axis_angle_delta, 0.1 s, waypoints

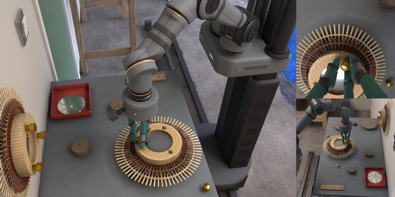R 465 385 100, 0 0 -100, 90 -44 0, 27. Camera 544 1011 886, -12 -71 -69, -99 16 0

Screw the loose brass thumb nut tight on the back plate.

position: 0.1 0.0 0.0; rotation: 0.00 0.00 1.00 36.2
